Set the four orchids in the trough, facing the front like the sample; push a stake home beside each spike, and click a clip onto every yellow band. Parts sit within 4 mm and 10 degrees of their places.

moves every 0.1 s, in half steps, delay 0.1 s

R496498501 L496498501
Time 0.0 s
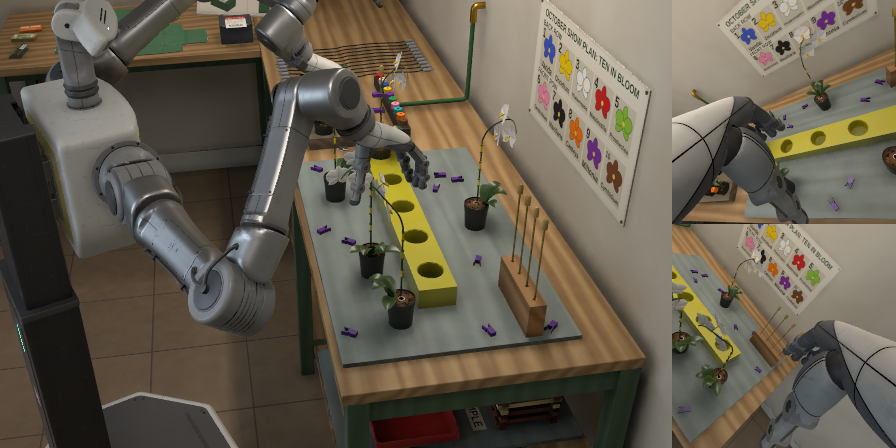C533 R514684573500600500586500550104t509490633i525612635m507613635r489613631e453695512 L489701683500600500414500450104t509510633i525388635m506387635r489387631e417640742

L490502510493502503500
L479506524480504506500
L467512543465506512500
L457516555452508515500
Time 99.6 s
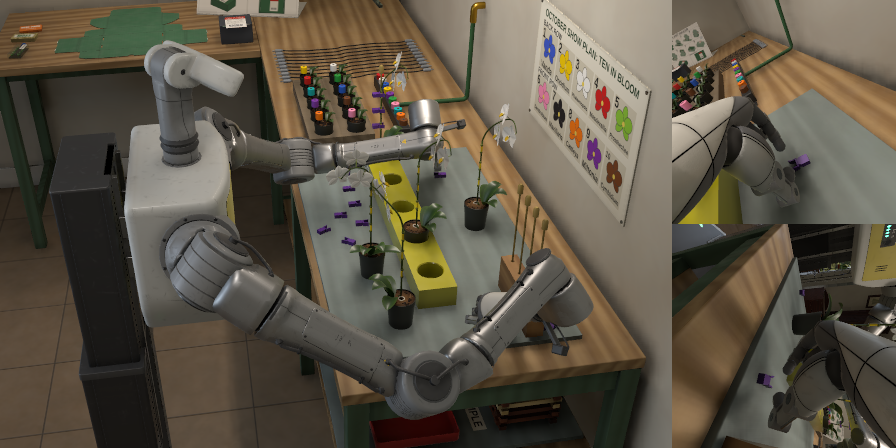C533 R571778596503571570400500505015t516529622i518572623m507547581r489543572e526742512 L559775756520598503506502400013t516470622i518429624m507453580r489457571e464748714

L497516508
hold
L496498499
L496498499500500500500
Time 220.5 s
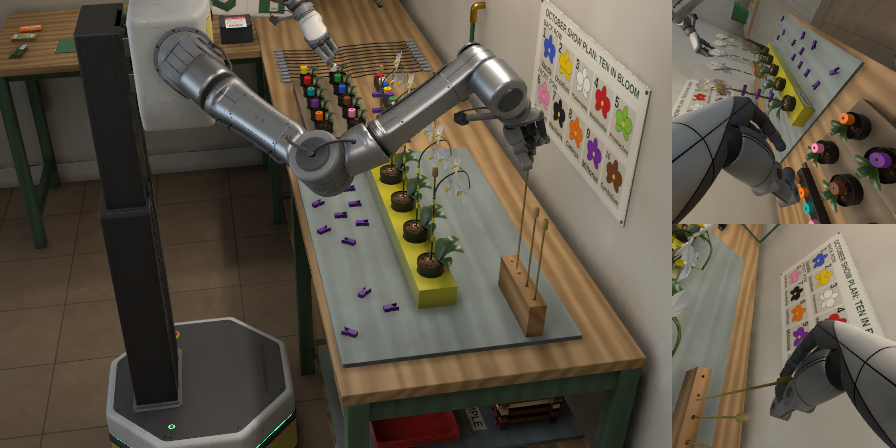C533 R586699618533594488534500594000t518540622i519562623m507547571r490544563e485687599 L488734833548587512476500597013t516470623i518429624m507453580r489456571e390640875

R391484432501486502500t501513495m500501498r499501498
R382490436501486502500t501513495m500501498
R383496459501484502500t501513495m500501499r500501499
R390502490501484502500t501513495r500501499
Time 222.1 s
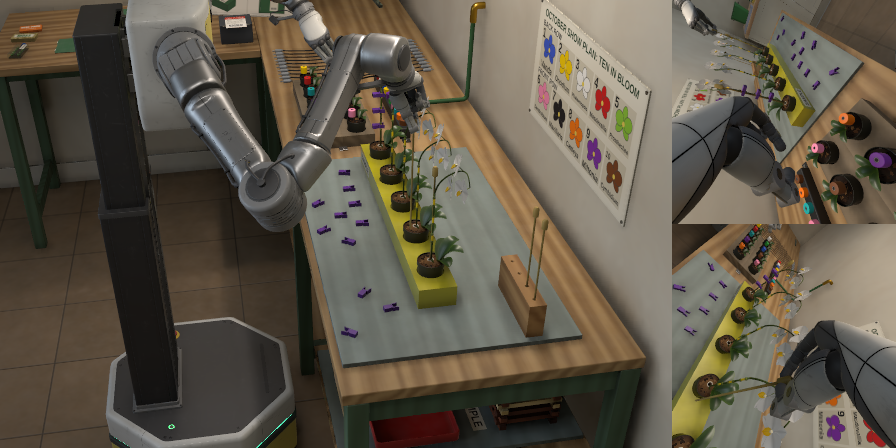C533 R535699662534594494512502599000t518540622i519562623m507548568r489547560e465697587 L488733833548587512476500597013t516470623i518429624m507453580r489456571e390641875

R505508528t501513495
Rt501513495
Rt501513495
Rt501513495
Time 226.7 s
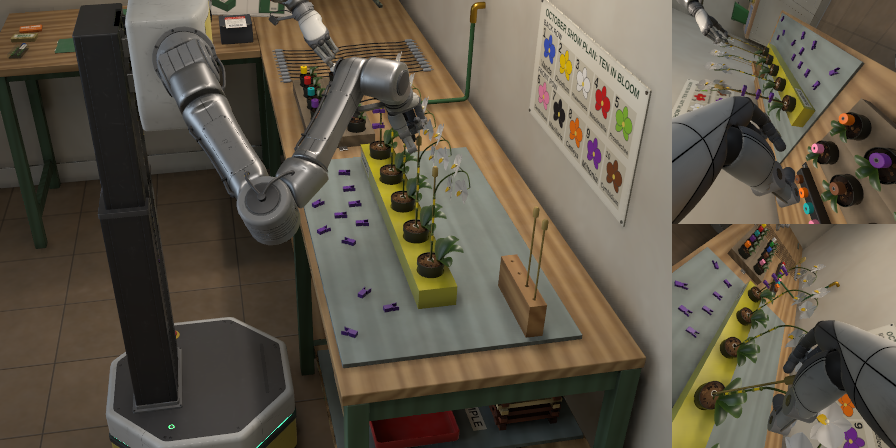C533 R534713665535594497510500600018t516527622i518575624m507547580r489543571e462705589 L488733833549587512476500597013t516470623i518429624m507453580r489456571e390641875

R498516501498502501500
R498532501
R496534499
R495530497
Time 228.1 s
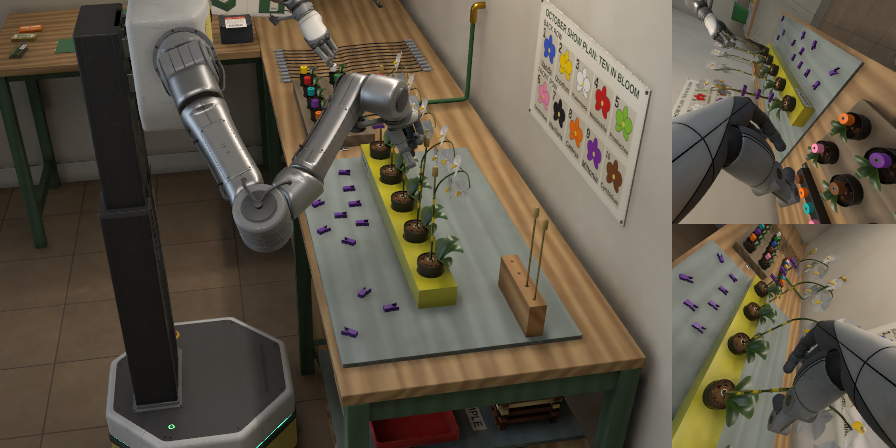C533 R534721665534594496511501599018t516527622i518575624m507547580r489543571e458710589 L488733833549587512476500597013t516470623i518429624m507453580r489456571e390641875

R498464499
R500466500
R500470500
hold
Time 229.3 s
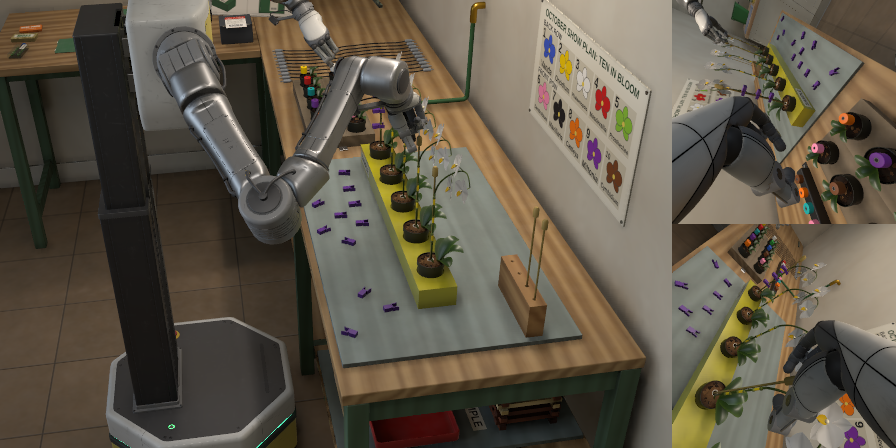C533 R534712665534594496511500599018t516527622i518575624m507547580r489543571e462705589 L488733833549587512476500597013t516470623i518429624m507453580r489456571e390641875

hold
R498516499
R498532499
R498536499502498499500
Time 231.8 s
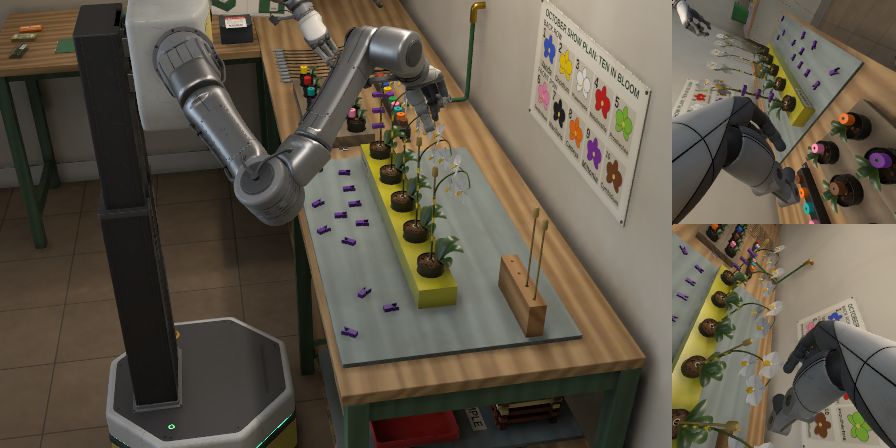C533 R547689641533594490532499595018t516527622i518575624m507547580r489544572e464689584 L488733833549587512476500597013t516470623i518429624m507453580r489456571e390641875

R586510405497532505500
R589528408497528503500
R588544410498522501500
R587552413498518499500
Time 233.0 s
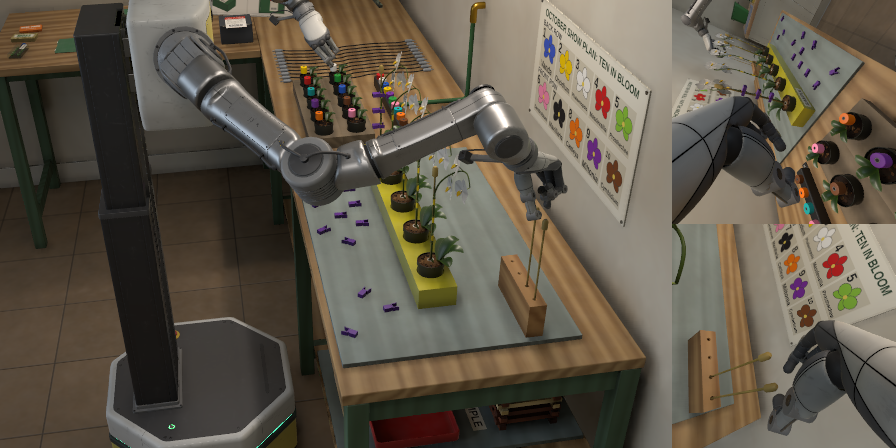C533 R591715598527594481558500581018t516527622i518575624m507547580r489544572e482689597 L488733833548587512476500597013t516470623i518429624m507453580r489456571e390640875

hold
hold
R502508501t500501500i500498500
R504520501t501504500i500496500
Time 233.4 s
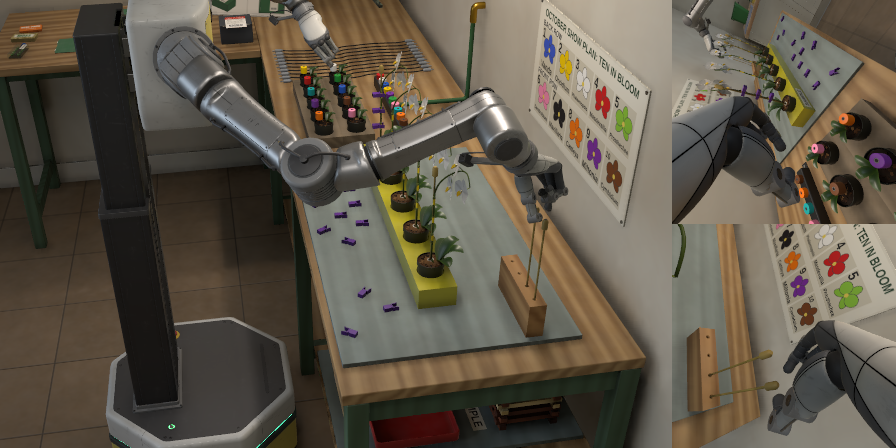C533 R591716598528594480558500581018t516527622i518575624m507547580r489544572e482690597 L488733833549587512476500597013t516470623i518429624m507453580r489456571e390640875

R506526498t500503500i500496499r500500499
R503528497t500501500i500499500r500499500
R501518498i500499500
R500508500t500505499i501495499m500500499r500500499
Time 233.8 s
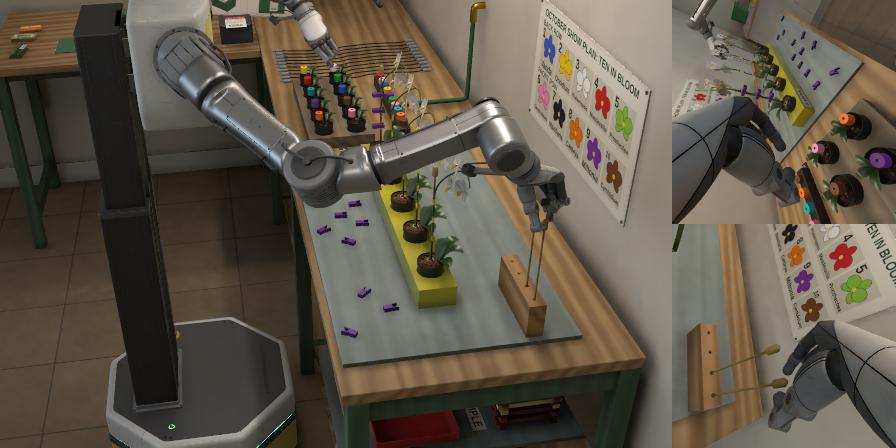C533 R593721598527594480558500581014t516529622i518571623m507547580r489543571e483692599 L488733833548587512476500597013t516470623i518429624m507453580r489456571e390640875

Rt500501500i500499500m499500500r500501500
Rt500502500i500497499
R496498501t500499501i500502501m500500501r500500501
hold
Rt500501500i500499500
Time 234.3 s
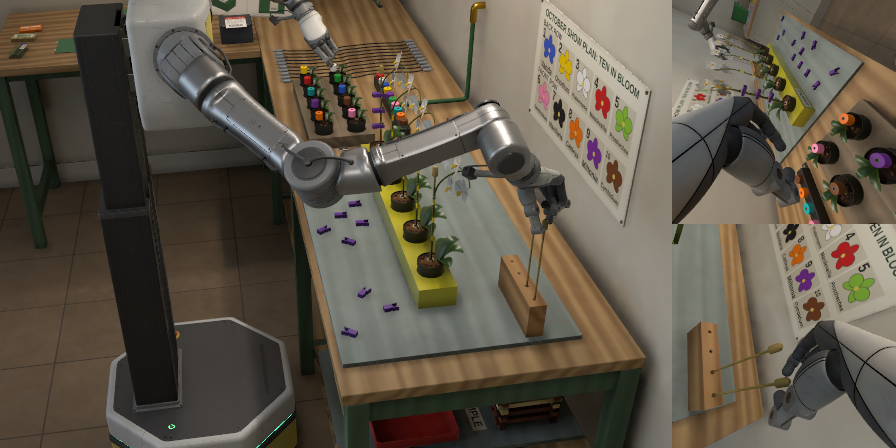C533 R593722598528594480558500581012t516531622i518570624m507547580r489544572e483692599 L488733833548587512476500597013t516470623i518429624m507453580r489456571e390640875

R496500501t501505500i500495500
R496502499
R496502499t501505500i501495500
Rt501505500i501495500
Rt501505500i501495500
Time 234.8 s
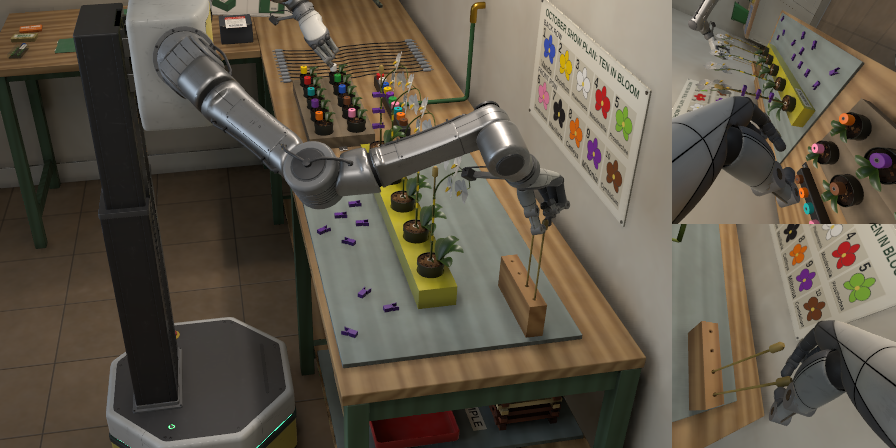C533 R593723597528594480558500581005t517536622i519565624m507547580r489544572e483693599 L488733833549587512476500597013t516470623i518429624m507453580r489456571e390640875

Rt501505500i500495500
Rt500504498i500496497m500500499r500500499
R498494501t501509496i502491494m500500496r500500497
R498474501t501513494i502487492
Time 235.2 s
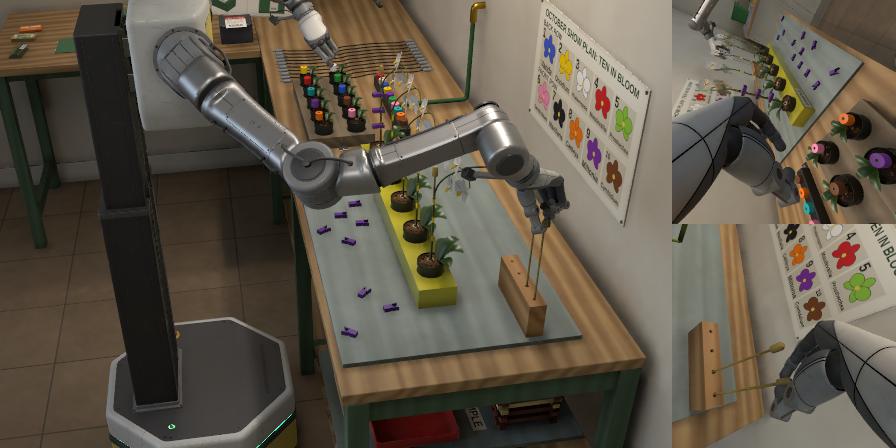C533 R593722598528594480558500581000t518538623i519563624m507547580r489544572e483693599 L488733833549587512476500597013t516470623i518429624m507453580r489456571e390640875

R499450502t501513495i502488494m500500496r500500497
R499432502t501513496m500500497r500500497
R498424501t501512496m500500497r500500497
R496422501t500512496m500500497r500500497
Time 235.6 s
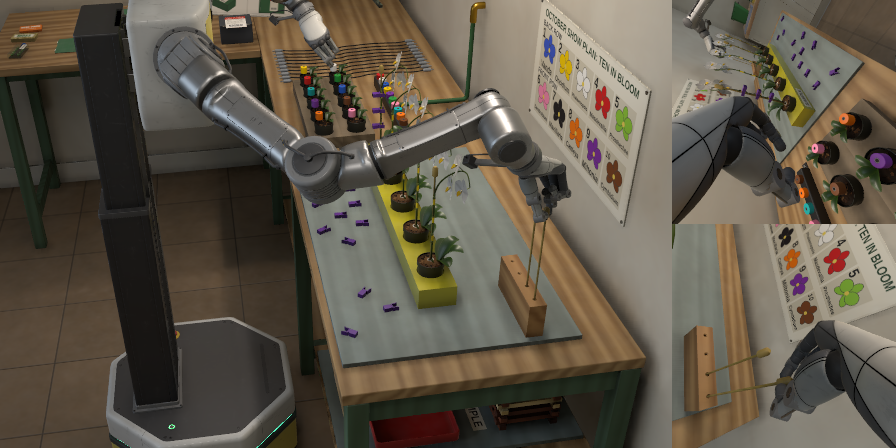C533 R593714598528594480558500581000t518539622i519562623m507547575r489544568e484689599 L488733833549587512476500597013t516470623i518429624m507453580r489456571e390640875

R494422502t501512495m500500497r500500497
R475428500500494500500t500512495m500500497r500501497
R449438501500488500500t500512495m500500497r500501497
R412452505500484500500t500512496m500500497r500501497
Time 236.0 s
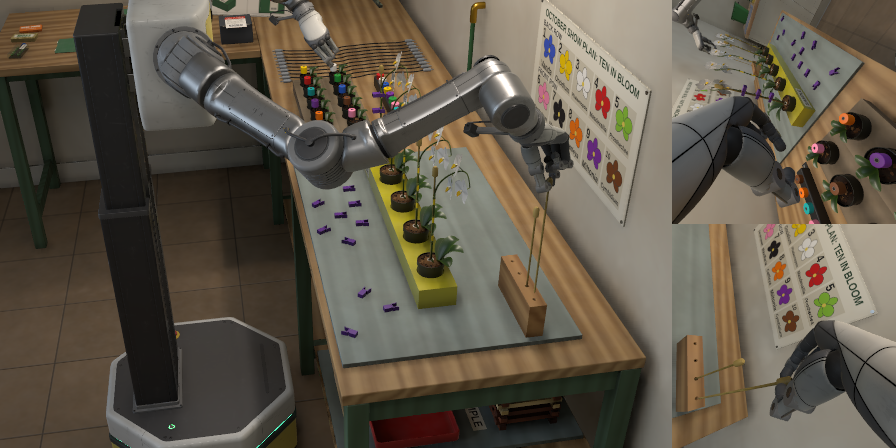C533 R591699598528594480557500582000t518540621i519562623m507547571r489544564e485681598 L488733833548587512476500597013t516470623i518429624m507453580r489456571e390640875

R384462506500482500500t500512496m500501498r500501498
R366476511501478502500t500512496m500501498
R363488516501476502500t500512495m500501499r500502499
R369498531502474501500t500512495
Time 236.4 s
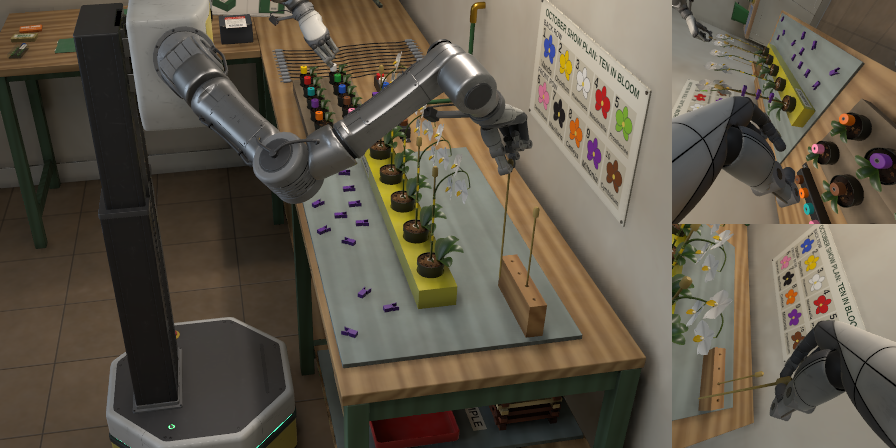C533 R570690599531594483546501589000t518540622i519562623m507548568r489545561e469682585 L488733832549587512476500597013t516470623i518429624m507453580r489456571e390640875

R378504547503474503500t500512495
R398510575501476504500t500512496
R417514601501478504500t500512496
R439514620503482503500t500512496
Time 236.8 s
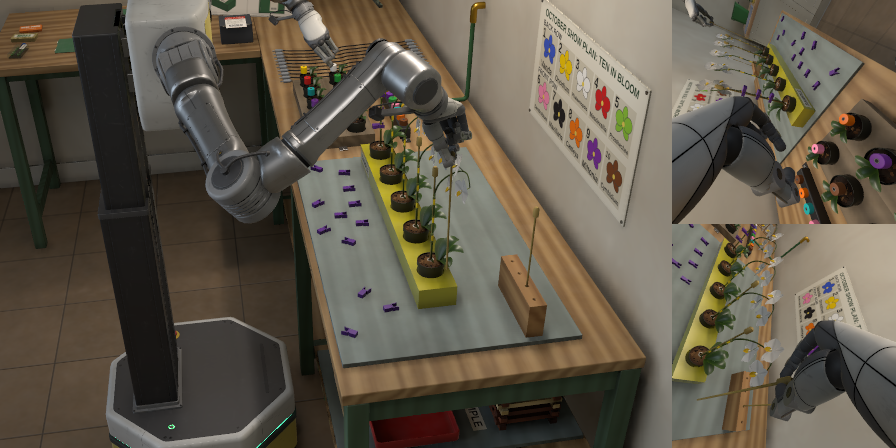C533 R544691612534593489529501596000t518540621i519562623m507548568r489547560e450688577 L488733832549587512476500597013t516470623i518429624m507453580r489456571e390641875

R453512626503486503500t500512496
R465510631502488501500t500512496
R469510634502490501500t500512495e540510518
R473510633502492501500t500512495e552514525
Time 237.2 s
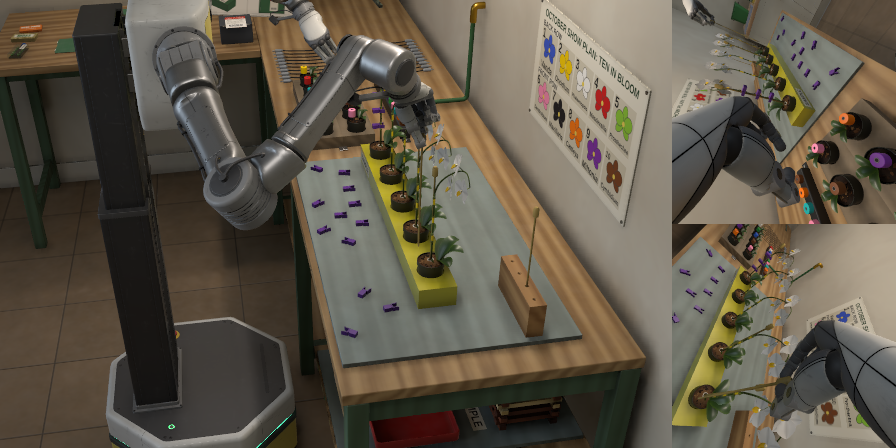C533 R536693635534594492520501598000t518540622i519562623m507548568r489547560e452689578 L488733833548587512476500597013t516470623i518429624m507453580r489456571e390641875

R476510635502494499500t500512495e563514533
R480508636502494499500t500512496e573514543
R483508637504494499500t500512496e583514555
R485510637504494499500t500512496e588522566
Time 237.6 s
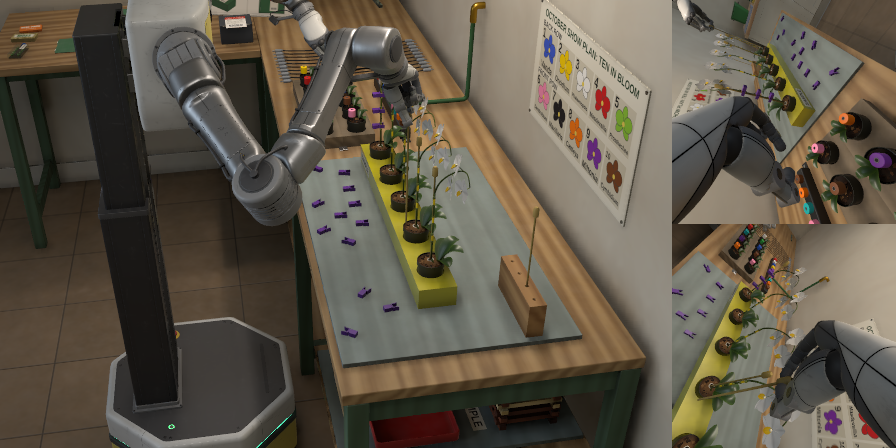C533 R531696662534594493516502599000t518540621i519562623m507548568r489547560e464691585 L488733833548587512476500597013t516470623i518429624m507453580r489456571e390641875

R486512636504494499500t500512496e591526577
R490512627t500512495e587524587
R495512613502496499500t500512495e576524583
R502512584502494499500t500512495
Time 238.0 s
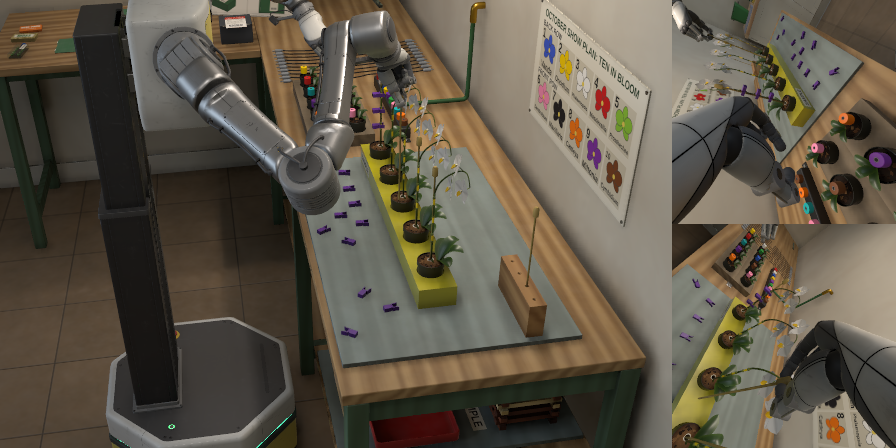C533 R530698690534594494513501599000t518540622i519562623m507548568r489547560e482695599 L488733833548587512476500597013t516470623i518429624m507453580r489456571e390640875

R504512555t500512496
R503506526t500512496
R500502506t500512496
Rt500512496
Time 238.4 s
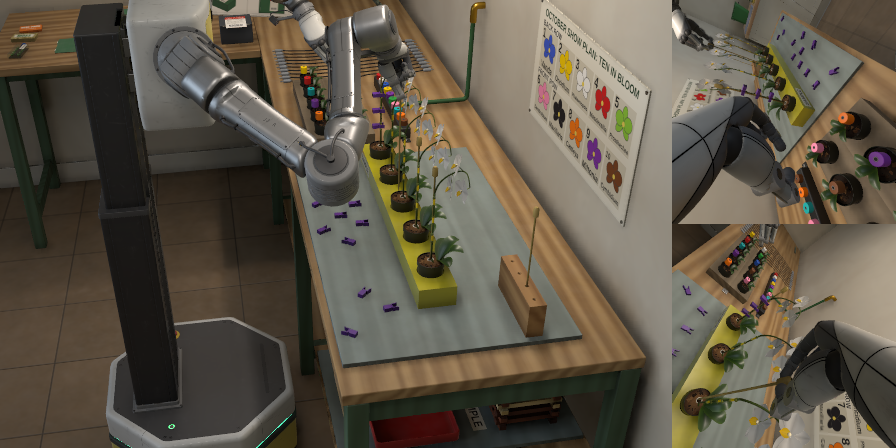C533 R531701703534594495511501599000t518540622i519562623m507548568r489547560e491698610 L488734833548587512476500597013t516470623i518429624m507453580r489456571e390640875

Rt500512496
Rt499512495i502488494
Rt499512495
R503502495502500499500t499512495
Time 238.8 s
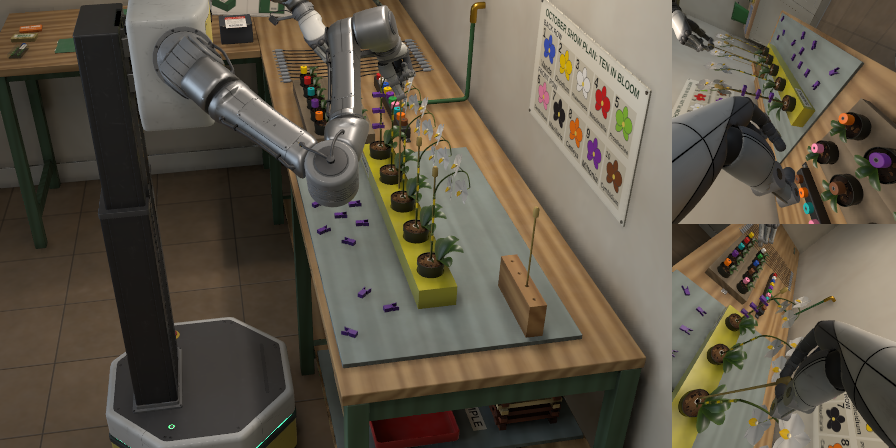C533 R531701703534594496511501599000t518540622i519562623m507548568r489547560e490698610 L488733833549587512476500597013t516470623i518429624m507453580r489456571e390640875

R510510489504500501500t499512496
R511516487t499512496
R507518488502500501500t499512496
R504518493t499512495
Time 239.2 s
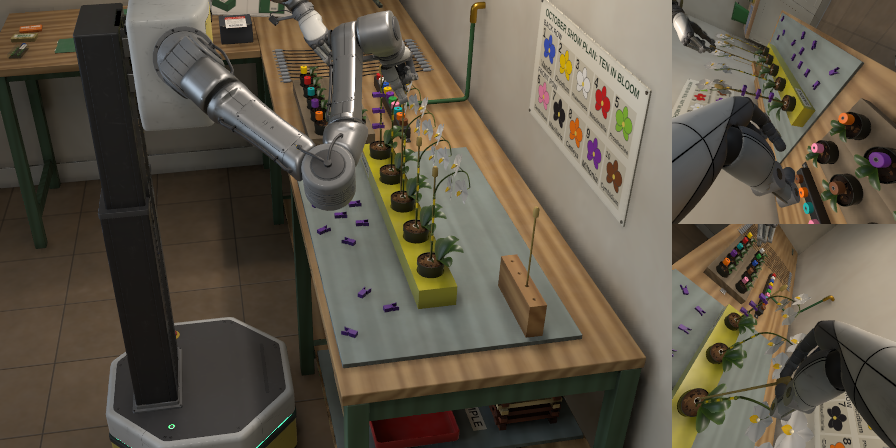C533 R533703702533594498510499599000t518540622i519562623m507548568r489547560e488700608 L488733833549587512476500597013t516470623i518429624m507453580r489456571e390640875

R501518496t499512495
R498514499t499512495
Rt499512496
R498500499t499512496
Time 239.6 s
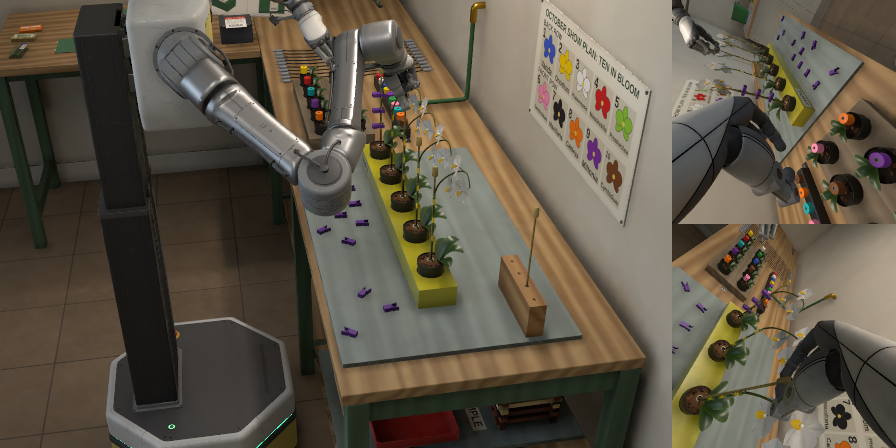C533 R533707701533594498511498599000t518540621i519562623m507548568r489547560e487702607 L488733833549587512476500597013t516470623i518429624m507453580r489456571e390640875

Rt499512496
Rt499512495
Rt499512495
Rt499512495
Rt499512496
R497498497t499512496
Rt499512496
Rt499512495
Rt499512495
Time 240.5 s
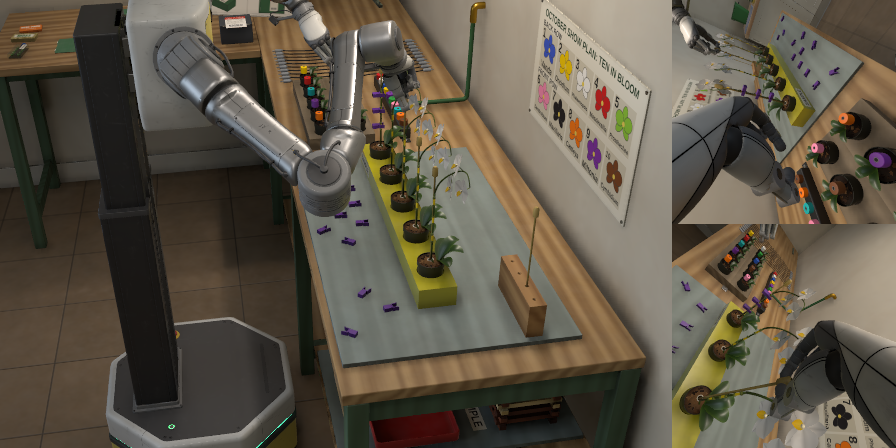C533 R533707701533594498511498599000t518540621i519562623m507548568r489547560e487702607 L488733833549587512476500597013t516470623i518429624m507453580r489456571e390640875

R498500499t499512495
R498512499t499512496
R498526499t499512496
R499534498t499512496
R499530498t499512495
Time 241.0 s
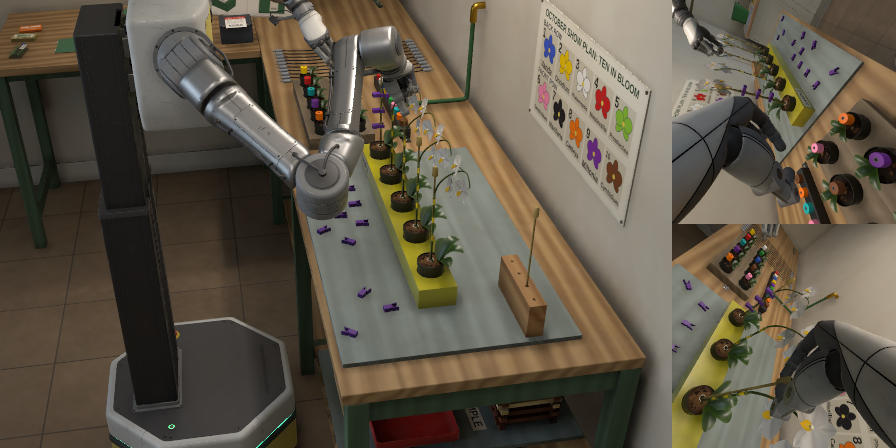C533 R533710701533594498510499599000t518540622i519562623m507548568r489547560e486704607 L488734833549587512476500597013t516470623i518429624m507453580r489456571e390640875

R498518499t499512495
Rt499512495
Rt498512496
Rt498512496
Rt499509497i502491496
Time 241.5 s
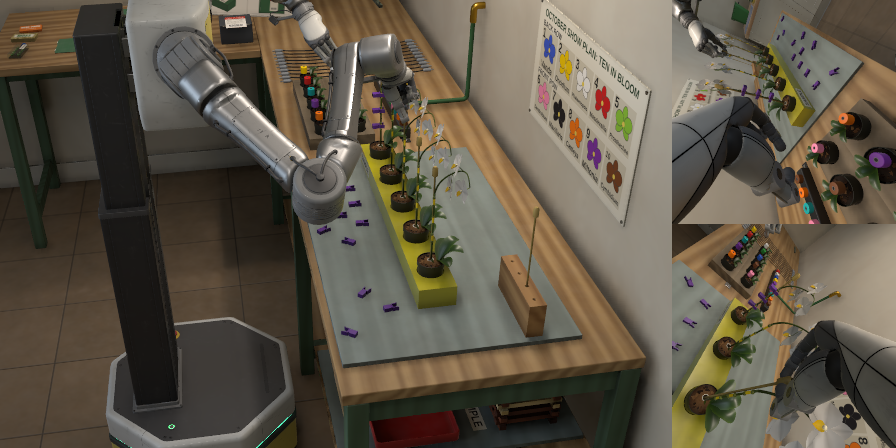C533 R533713701533594498511498599000t518540621i519562623m507548568r489547560e484706607 L488733833549587512476500597013t516470623i518429624m507453580r489456571e390640875

Rt500503499i501497499
Rt500499500i500501500
hold
Rt500499500
Ri500501500
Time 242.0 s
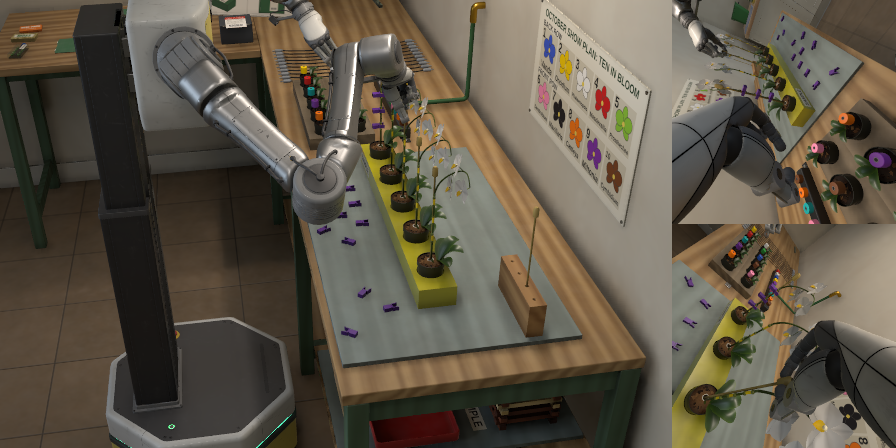C533 R533714701533594498511498599002t518538622i519564623m507548568r489547560e484706607 L488734833549587512476500597013t516470623i518429624m507453580r489456571e390641875

Rt500497500i500503500
Rt499493500i499508500m500499504r500499503
Rt498489500i498510500m500499506r500497506
Rt499492500m500500506r500497507
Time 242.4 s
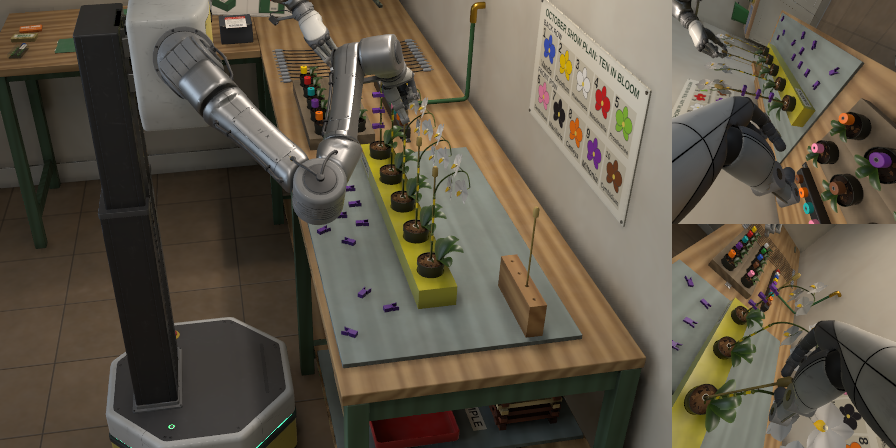C533 R533714701533594498511498599012t517531622i518571623m507547571r489546563e484706607 L488733833549587512476500597013t516470623i518429624m507453580r489456571e390640875

Rm500500507r500498507
Rm500500506r500499505
R497498497m500499505
R489496490r500500502
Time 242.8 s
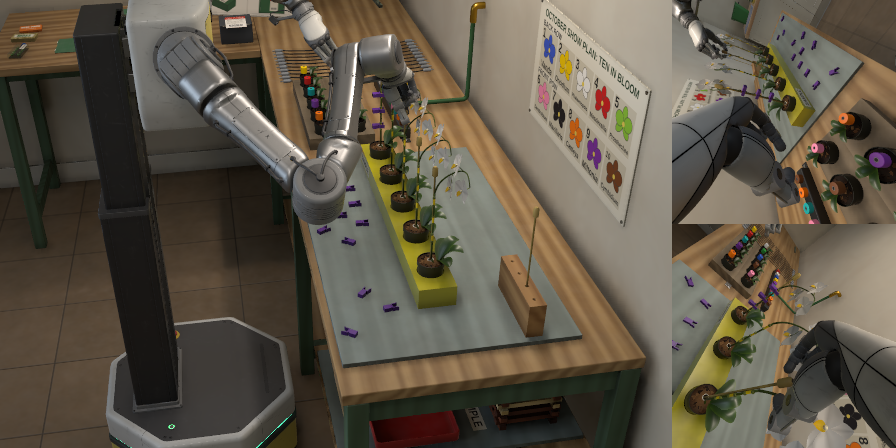C533 R533714701533594498511499599018t516527622i517575623m507547579r489543570e484706607 L488733833549587512476500597013t516470623i518429624m507453580r489456571e390640875

R482496486499500498500
R477494483
R479494485498500499500
R487496489
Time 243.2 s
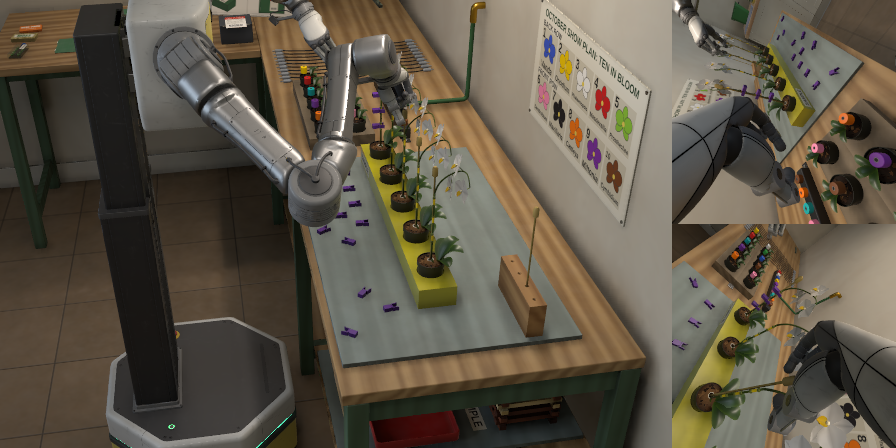C533 R530713699534594498510499599018t516527622i517575623m507547580r489543571e482706605 L488733833549587512476500597013t516470623i518429624m507453580r489456571e390640875

hold
hold
hold
R498514499
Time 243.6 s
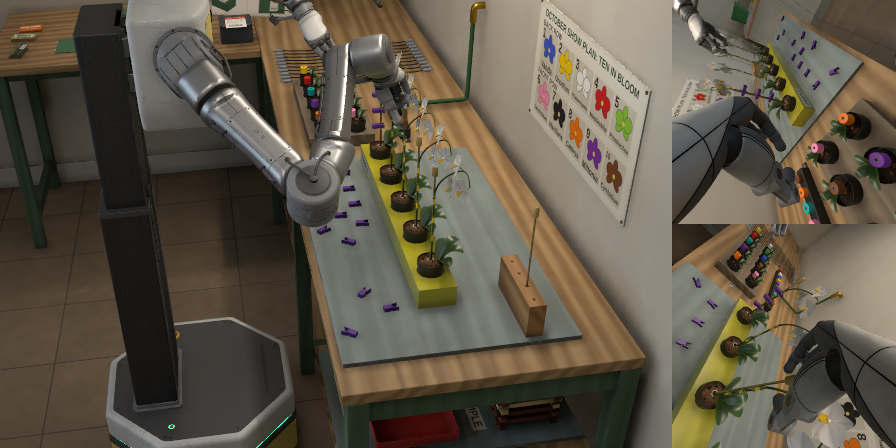C533 R529713698534594497510500599018t516527622i517575623m507547580r489543571e481705603 L488734833548587512476500597013t516470623i518429624m507453580r489456571e390641875

R498530499500498500500
R498534499e487528506
R498528499500500500500
R498526499
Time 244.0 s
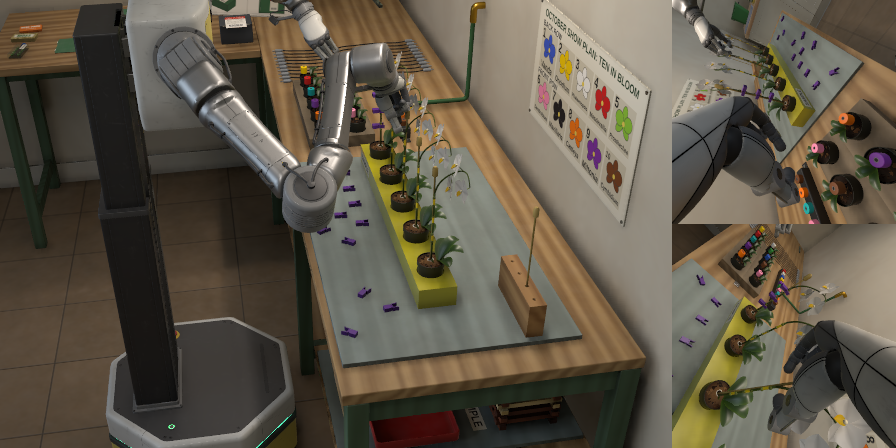C533 R529718698535594497510499600018t516527622i517575623m507547580r489543571e479710604 L488733833549587512476500597013t516470623i518429624m507453580r489456571e390640875

R496530499
R499528496
hold
Rr499500504
